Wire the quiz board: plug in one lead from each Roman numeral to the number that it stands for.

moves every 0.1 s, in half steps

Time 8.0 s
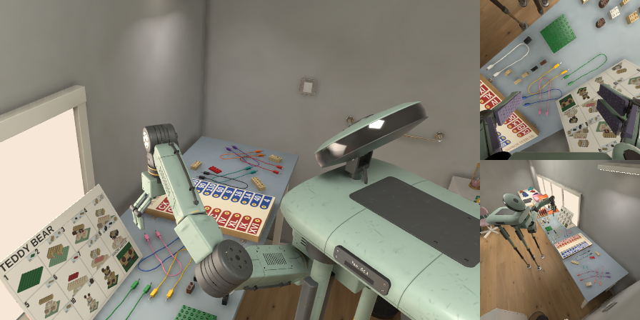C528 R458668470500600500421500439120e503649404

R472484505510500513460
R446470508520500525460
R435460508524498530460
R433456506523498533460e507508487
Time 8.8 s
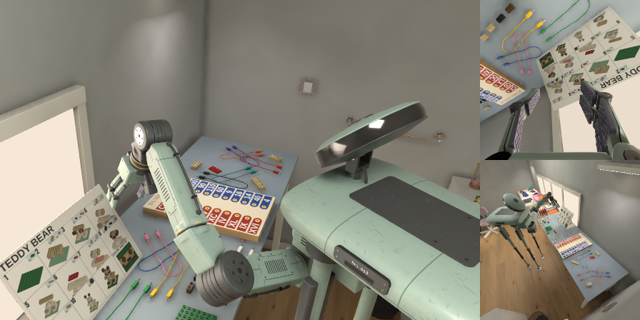C528 R433651472461587529424487436066e503653400

R436440489521500535460e502520487
R437440486521500535464e502520487
R440438481520500536500e504520486
R441436479520502536500e501524489
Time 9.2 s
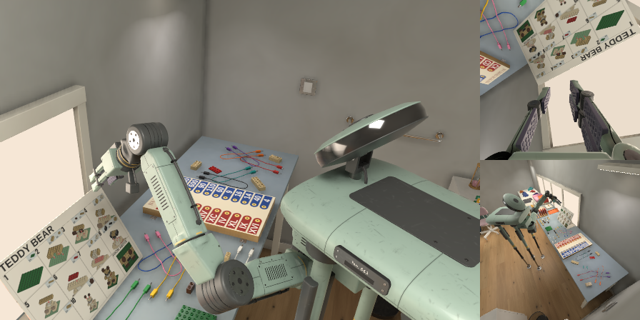C528 R419638468441570541428477434030e504656398

R442436476518502536500e499526490
R444438476518500536500e497526490
R447436472518500538500e497528490
R451438469516502537500e496530493
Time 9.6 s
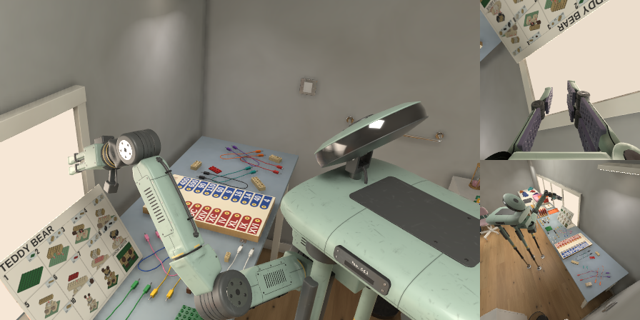C528 R408624463426546549435468431025e503661397

R451438465516500537500
R456442466514500538500
R458444465514500539500
R460448464514500539500
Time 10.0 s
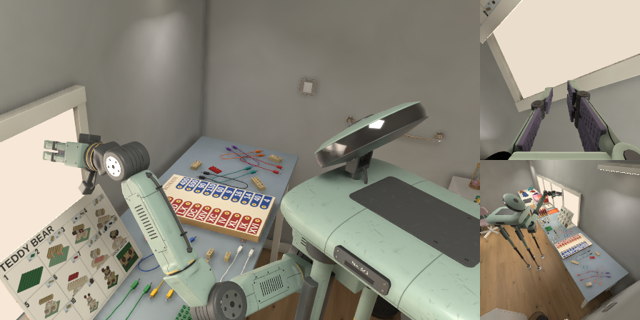C528 R398612455417520553444459428025e501668396

R462450466514498538500e492540500
R465452467514498538500e490536503
R469456468512498538500
R471462469512496538500
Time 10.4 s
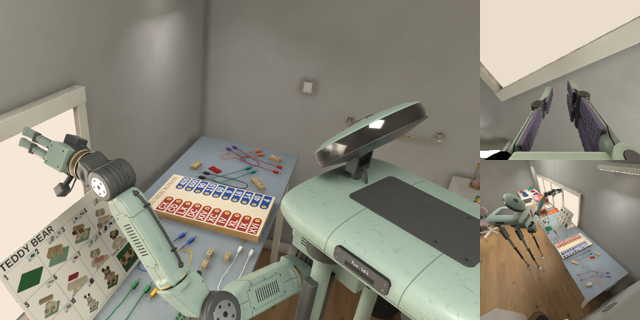C528 R391602448415492552457452423025e498676398

R473466473514496539500
R476468476514496539500
R478472477516494537500
R481476481516492537500
